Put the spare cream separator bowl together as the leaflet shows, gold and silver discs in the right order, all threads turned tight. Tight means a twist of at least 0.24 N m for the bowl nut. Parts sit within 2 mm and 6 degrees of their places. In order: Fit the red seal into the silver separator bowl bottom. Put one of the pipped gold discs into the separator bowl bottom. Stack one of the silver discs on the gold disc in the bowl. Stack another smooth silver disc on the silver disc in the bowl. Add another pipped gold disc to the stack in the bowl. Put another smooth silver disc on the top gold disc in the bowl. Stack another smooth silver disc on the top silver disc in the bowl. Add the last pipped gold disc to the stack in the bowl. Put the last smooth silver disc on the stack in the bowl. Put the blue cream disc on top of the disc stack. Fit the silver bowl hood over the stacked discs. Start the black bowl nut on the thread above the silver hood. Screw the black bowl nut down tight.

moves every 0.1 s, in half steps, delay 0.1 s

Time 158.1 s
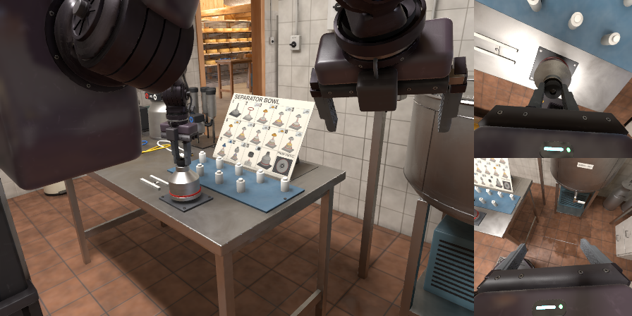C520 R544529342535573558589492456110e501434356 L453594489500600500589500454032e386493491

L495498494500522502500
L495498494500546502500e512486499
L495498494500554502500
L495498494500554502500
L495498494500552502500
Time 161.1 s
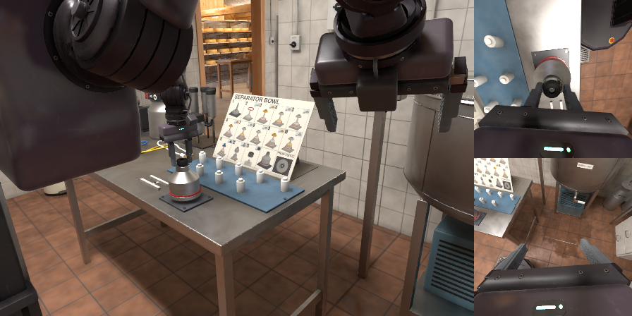C520 R544529342535573558589492456110e501434356 L453594488500600500420500440042e388489490

L498500498500400500500
L498498498500398500500
L498498498500396500500
L500498498502396500500e500512502
L498500498502396500500
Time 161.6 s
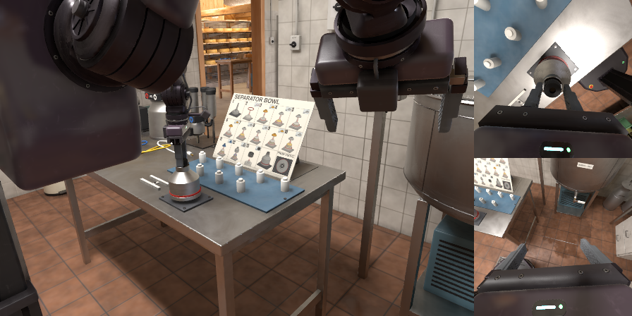C520 R544529342535573558589492456110e501434356 L453594489500600500493500400042e386493491

L500500500500396498500
L498500498500396500500
L498498498500396500500e504510500
L500498498500396500500
L500498498500396500500
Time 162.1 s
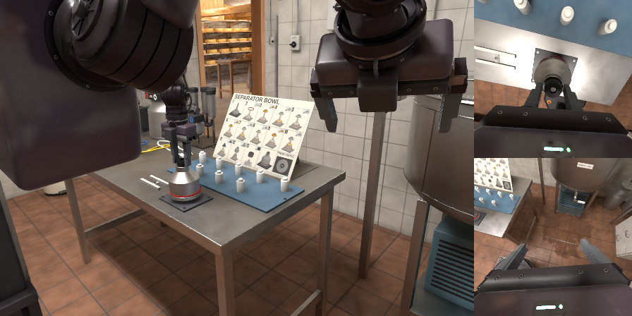C520 R544529342535573558589492456110e501434356 L453594489500600500586500448042e385497491

L500498498500396500500e498508502
Re504498502 L498500500500404500500
L498500498502440500500
hold
L500498498500498500500
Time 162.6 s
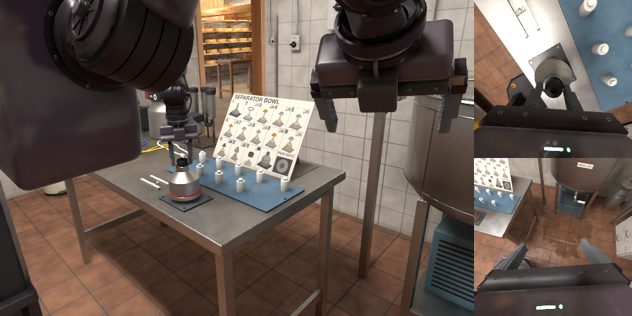C520 R544529342535573558589492456110e501434356 L453594488500600500598500522042e384500491

L498498500500500500485
hold
hold
hold
hold
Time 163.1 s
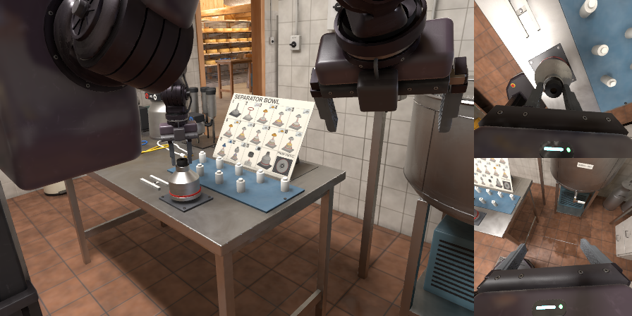C520 R544529342535573558589492456110e501434356 L453594489500600500597500522034e384499491

hold
L498500496500508500500
L498500496500540500492
L498500496500566500500e510488499
Re500502504 L498500496500550500500
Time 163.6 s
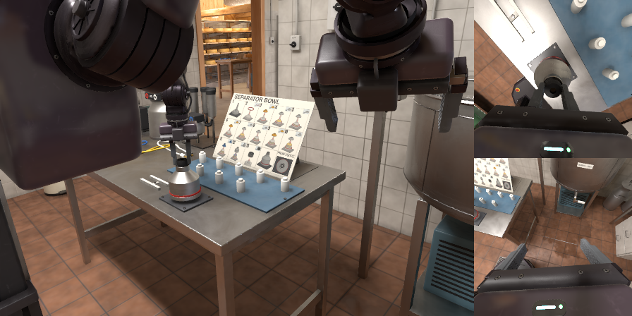C520 R544529342535573558589492456110e501434356 L453594489500600500600500502032e384499491

Le504496502
Re506496501
hold
hold
L498500496500522500500
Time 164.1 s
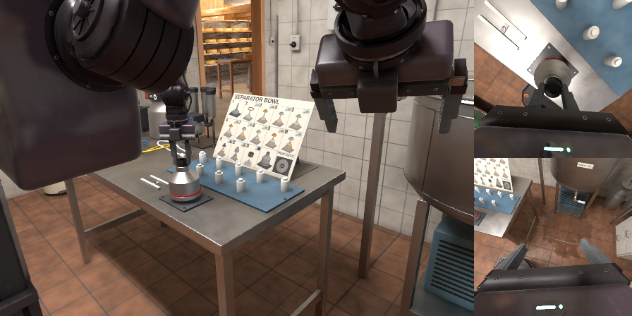C520 R544529342535573558589492456110e501434356 L453594489500600500599500487032e384498491

L498500496500546500500
L498500496500552502500e508488501
L498500496500552502500
L498498496500554502500
L498498496500554502500
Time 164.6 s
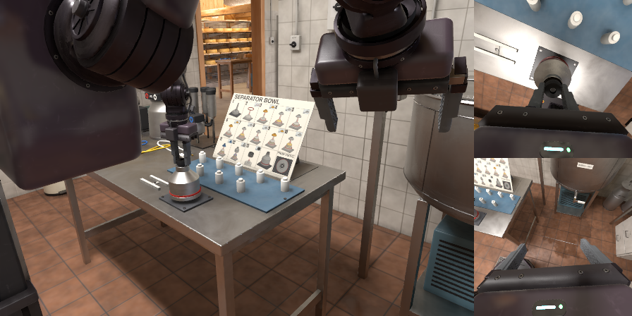C520 R544529342535573558589492456110e501434356 L453594489500600500586500449032e385497491

L498498496500554502500
L498498496500554502500
L498498496500552502500
L498498496500552502500e512490501
L498498496500554502500
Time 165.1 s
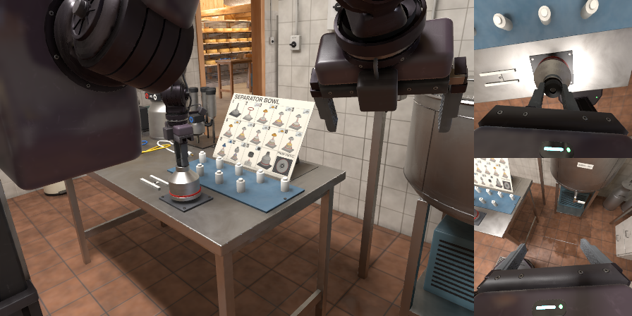C520 R544529342535573558589492456110e501434356 L453594489501600500550500414032e385496491

L498498496500554502500
L498498496500552502500
L498498496500552502500
L498498496502554500500
L498498496502554500500e510488499
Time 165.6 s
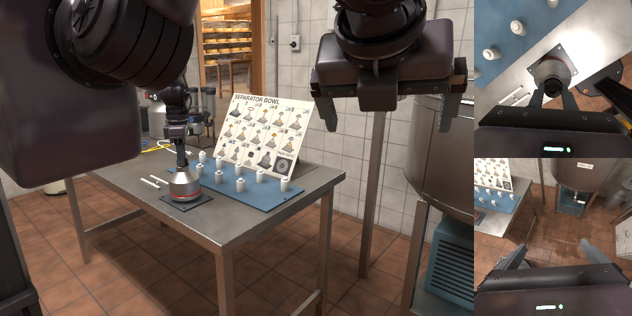C520 R544529342535573558589492456110e502434356 L453594489500600500502500400032e386494491

L498498496500554502500
L498498496500554502500
L498498496500552500500
L498498496500552500500
L498498496500554500500
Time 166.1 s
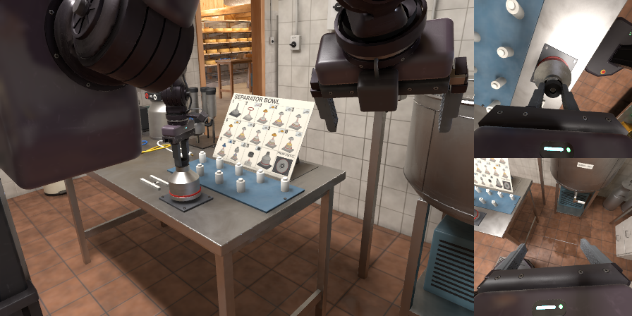C520 R545529342535573558589492456110e501434356 L453594489500600500454500411032e387491490

L498498496500554500500
L498498496502552500500e510488499
L498498496502550500500
L498498496500532500500
hold
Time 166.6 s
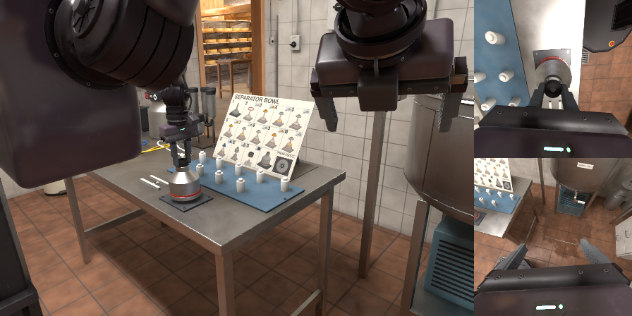C520 R544529342535573558589492456110e502434356 L453594489500600500418500442032e388489490

hold
L498498496500500500510
hold
hold
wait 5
L500498498500492500500
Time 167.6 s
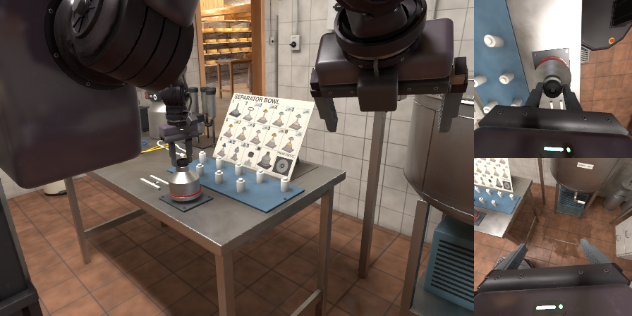C520 R544529342535573558589492456110e502434356 L453594489500600500417500444041e388489490

L500498500500456500500
L500498500500420500500
L498498500502404500500
L498500498502400500500e498508500
L500500496500398498500
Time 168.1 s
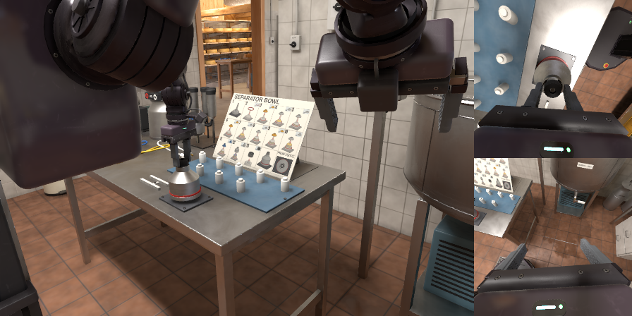C520 R544529342535573558589492456110e502434356 L453594489500600500447500415042e387492490

L500498498500400498500
L498498500500400500500
L498498500500398500500
L500498498500398500500
L500500498500400500500e500508502
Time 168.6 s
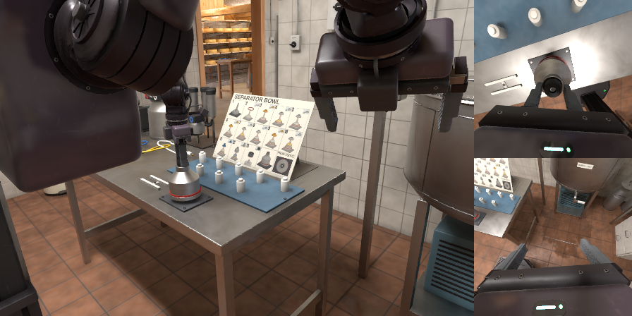C520 R544529342535573558589492456110e501434357 L453594489500600500549500413042e385495491

L500500498500400500500
L498498498500400500500
L498498498500400500500
L500498498500400500500e502508500
L498500498500398500500
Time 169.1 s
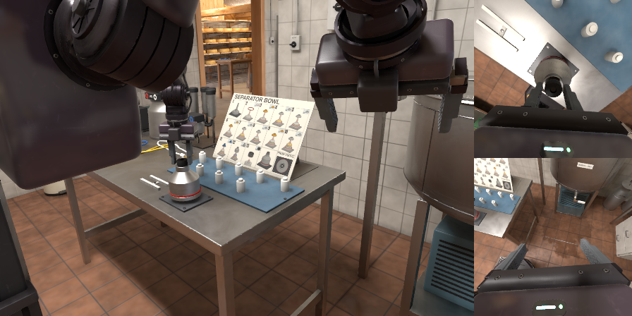C520 R544529342535573558589492456110e502434356 L453594488500600500600500491042e384499491

L498498498502398500500
L498498498500400500500
L500498498500408500500e504504502
L500500500500442500500
L500500498500480500500
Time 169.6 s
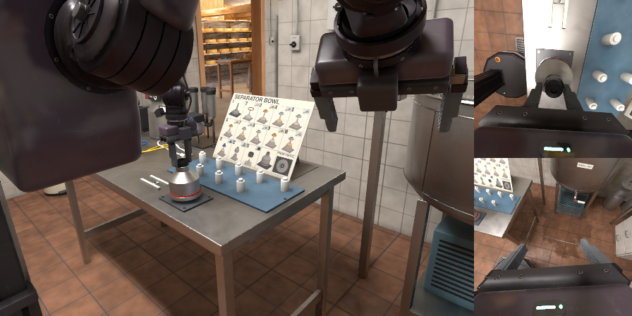C520 R544529342535573558589492456110e501434356 L453594488500600500565500576042e384501491

hold
L500498498500500500485
hold
hold
L498498498
hold
